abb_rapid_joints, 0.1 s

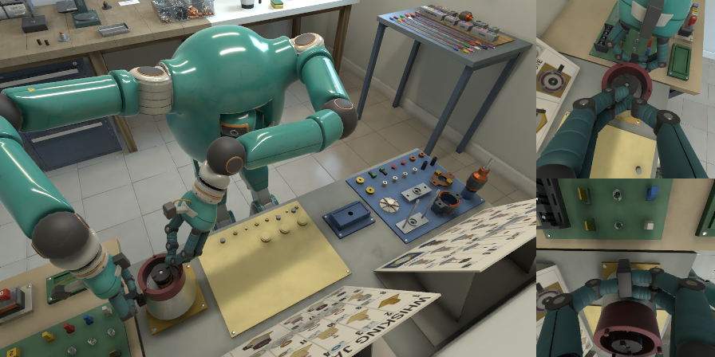R joints 119 101 -102 100 -71 70 16, 491 -420 73, 7 12 -99, -100 -6 -8, 12, tips 0 -16 129, 12 13 130, -12 13 130. L joints 117 10 -65 72 -103 59 -76, 478 -312 145, 17 -62 -77, -96 -27 1, 0, tips 0 4 145, 12 -4 146, -12 -4 146. Torso joints 389. Base. Camera 849 -295 709, -61 32 -72, 46 89 1
T_ROB_R: MoveAbsJ [118.9,100.5,-101.6,100.0,-70.8,70.0,16.2], vmax, fine, tool0;
T_ROB_R: g_MoveTo 12.0;
T_ROB_R: Set_thumb [0.0,-15.8,128.5];
T_ROB_R: Set_index [11.5,13.3,130.2];
T_ROB_R: Set_middle [-11.5,13.3,129.8];
T_ROB_L: MoveAbsJ [117.1,10.3,-65.2,72.3,-102.8,59.3,-76.3], vmax, fine, tool0;
T_ROB_L: g_MoveTo 0.0;
T_ROB_L: Set_thumb [0.0,4.4,144.7];
T_ROB_L: Set_index [11.5,-3.9,146.1];
T_ROB_L: Set_middle [-11.5,-4.3,146.3];
Set_torso [388.7];
Set_base [0.0,0.0,0.0];

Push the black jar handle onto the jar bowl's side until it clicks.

T_ROB_R: MoveAbsJ [118.9,100.6,-101.5,100.1,-70.8,70.1,16.3], vmax, fine, tool0;
T_ROB_R: g_MoveTo 0.0;
T_ROB_R: Set_thumb [0.0,-2.7,121.4];
T_ROB_R: Set_index [11.5,0.3,122.3];
T_ROB_R: Set_middle [-11.5,1.7,123.9];
T_ROB_L: MoveAbsJ [116.7,10.2,-65.6,72.4,-103.2,58.8,-76.2], vmax, fine, tool0;
T_ROB_L: Set_thumb [0.0,2.5,143.7];
T_ROB_L: Set_index [11.5,-2.9,145.9];
T_ROB_L: Set_middle [-11.5,-3.0,145.9];
